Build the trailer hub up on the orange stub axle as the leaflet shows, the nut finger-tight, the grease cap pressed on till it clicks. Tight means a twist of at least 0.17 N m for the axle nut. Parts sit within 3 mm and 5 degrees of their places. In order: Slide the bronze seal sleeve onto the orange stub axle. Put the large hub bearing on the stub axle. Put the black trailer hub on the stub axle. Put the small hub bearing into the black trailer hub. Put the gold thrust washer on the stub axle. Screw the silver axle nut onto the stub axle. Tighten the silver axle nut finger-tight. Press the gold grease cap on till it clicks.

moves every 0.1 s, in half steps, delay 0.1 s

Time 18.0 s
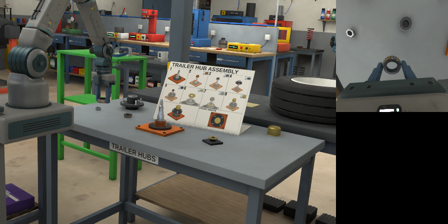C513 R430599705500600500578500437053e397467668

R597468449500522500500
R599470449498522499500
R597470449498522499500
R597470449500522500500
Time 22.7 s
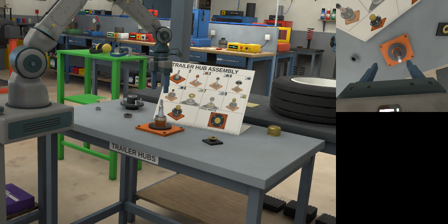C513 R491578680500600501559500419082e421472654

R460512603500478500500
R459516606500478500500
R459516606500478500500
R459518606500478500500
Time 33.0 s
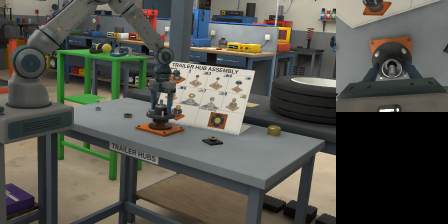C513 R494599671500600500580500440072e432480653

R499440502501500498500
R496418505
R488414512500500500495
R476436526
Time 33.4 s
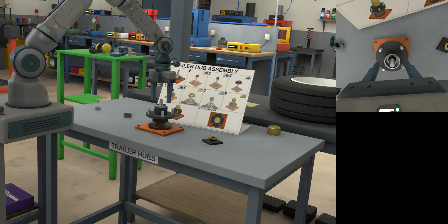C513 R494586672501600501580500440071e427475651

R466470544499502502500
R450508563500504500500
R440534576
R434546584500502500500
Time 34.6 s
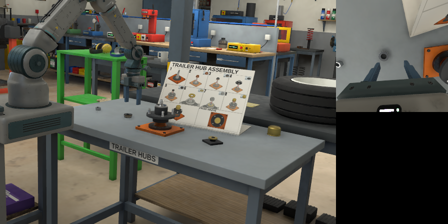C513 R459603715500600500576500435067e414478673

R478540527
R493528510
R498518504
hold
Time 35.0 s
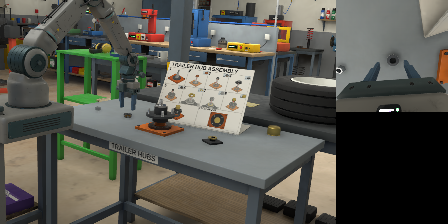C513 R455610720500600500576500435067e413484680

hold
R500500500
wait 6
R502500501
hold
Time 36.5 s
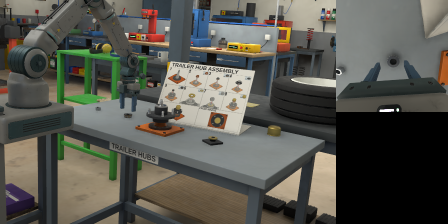C513 R455612720501600500576500435067e414485681

R504522497
R501508498
R501504498
hold
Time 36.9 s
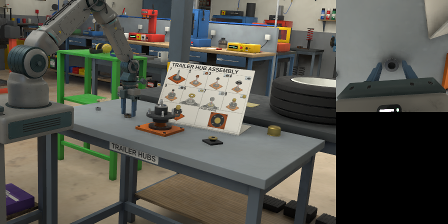C513 R456617720500600500576500435057e417488683

R500500500500500500460
R500500500500500500460
R500500500500500500490
R500500500500500500490
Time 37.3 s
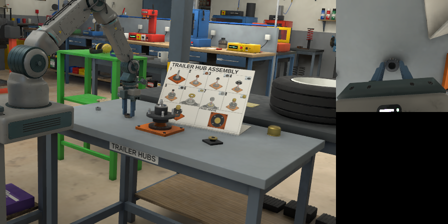C513 R456617720501600500576500435041e417488683

R500500500500500500490
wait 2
R493474488500506500500
R487448472500514500500
R494422451500520500500
R508414437500522500500
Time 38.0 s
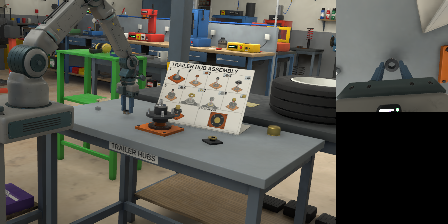C513 R454611716501600500572500430041e414484680

R532418427499524502500
R552428423499522502500
R568440422499520502500
R575448425500518500500
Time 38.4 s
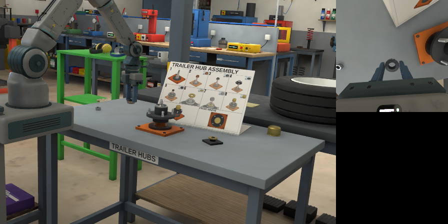C513 R462595701500600500560500420041e411473668

R580452425500520500500
R582454426500520500500
R582456426500520500500
R580456425500518500500
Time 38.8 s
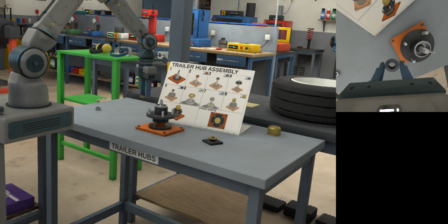C513 R478585686500600500548500412041e415471660

R575462431498518499500
R566472440498516499500
R546496460500512500500
R526514477
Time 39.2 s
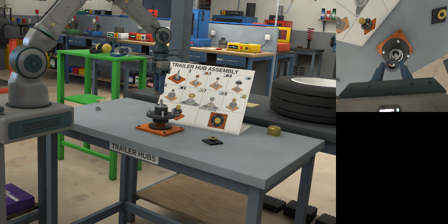C513 R492579673500600500538500407041e420472654

R511522490501502498500
R504516497
R498508499
hold
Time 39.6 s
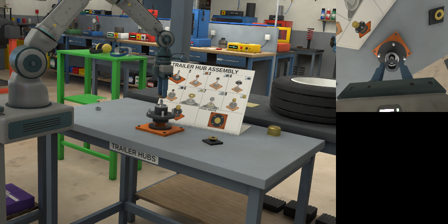C513 R495582671501600501536500407041e423474654

R500500500
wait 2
R500518500
R500534500
R500540500
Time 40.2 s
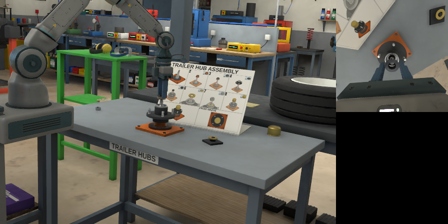C513 R494585671501600500536500407041e424474654

R502530501
R500524500
R500520500
hold
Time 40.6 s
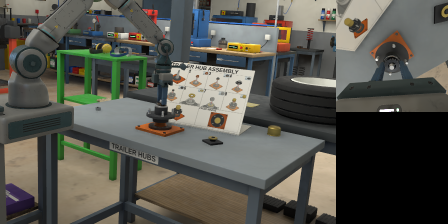C513 R495591671501600500536500407041e427477656

hold
hold
R500500500500500500516
hold
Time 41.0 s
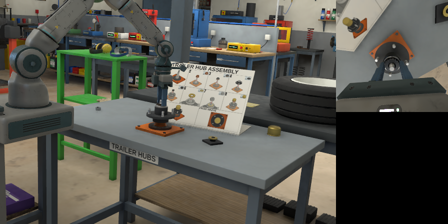C513 R495592672501600501536500407046e427478656

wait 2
R498496499
R501474498
R504448497
R513438491500502500500
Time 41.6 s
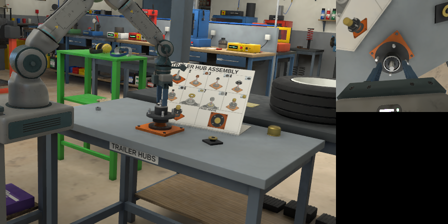C513 R495590671500600501536500407057e427477655

R526446483500502500503
R545474470499506502500
R562500458499510502500
R575526449500514500500
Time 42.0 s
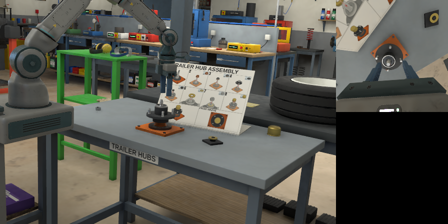C513 R500580668501600501534500406060e426475653

R582538444500514500500e562554494
R585542441500512500500
R585544441498512499500
R585544441499512497500
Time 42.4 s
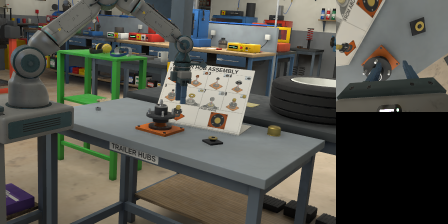C513 R516587658500600500526500403060e438486651

R585544443501512498500
R585542443501512498500
R585544443500512500500
R578548448500512500500
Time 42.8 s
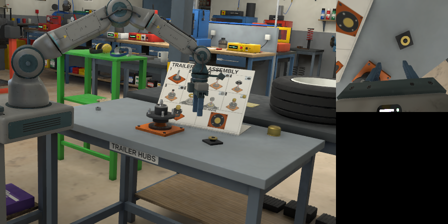C513 R533595646500600500517500401060e452502645

R566552454501512498500
R546546469499510497500
R526536483499508497500
R511526496
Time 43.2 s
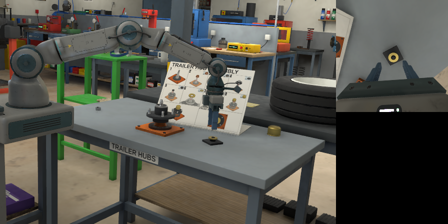C513 R547605636500600500509500400060e462521638

R503518499
hold
R500502500500502500500
hold
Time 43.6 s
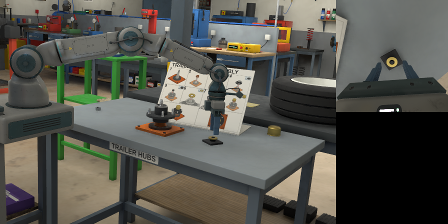C513 R548609636501600500507500400060e463525637

R500500500500500500500
hold
hold
hold
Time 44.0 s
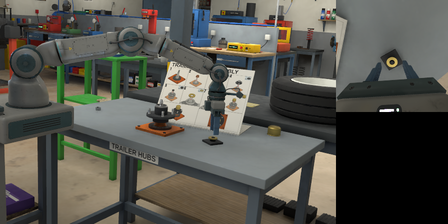C513 R548609636501600500507500400060e463525637

R498518499
R496534498500500500490
R496536500
R498522499
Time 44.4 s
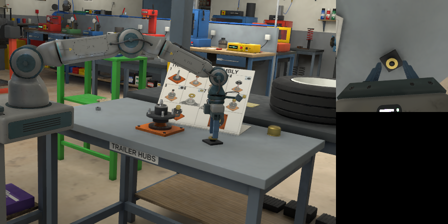C513 R548614636500600500507500400060e463527638

hold
R500504500
hold
R500500500500500500460
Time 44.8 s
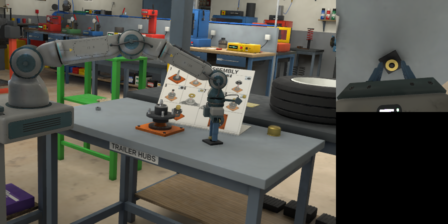C513 R547616636501600500507500400050e464528638

R498500499500500500460
R498500499500500500490
R500500500500500500490
R500500500500500500490
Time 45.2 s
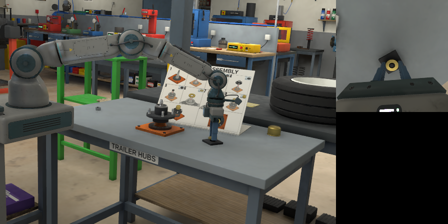C513 R547616636501600500507500400035e464528638

R500500500
hold
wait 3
R500470500500494500500
R499442502500486500500
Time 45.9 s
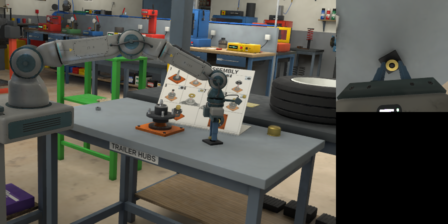C513 R547616636500600500507500400035e464528638

R490430506500474500500
R475442515500466500500
R456448532500464500500
R435448544500464500500
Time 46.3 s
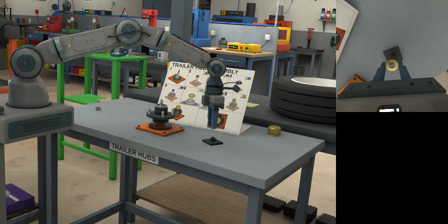C513 R544603638501600500526500403035e461518638

R422450554499468502500
R415456557499470502500
R415462559499470502500
R413464558499468502500
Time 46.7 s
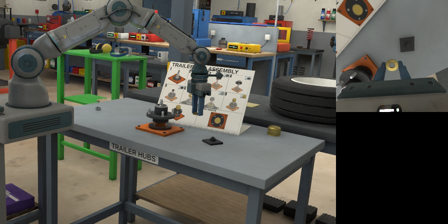C513 R529594648501600500547500412035e450498644

R412464560499466502500
R412464560500464500500
R414464561500464500500
R415464557499466502500
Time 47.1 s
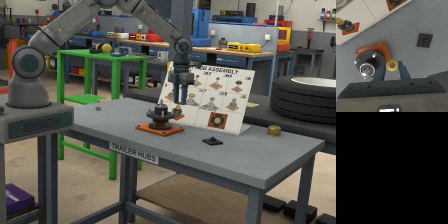C513 R511586660501600500567499426035e437483648

R424474553499468502500
R437486543499472502500
R458504529502482501500
R477516516502492501500
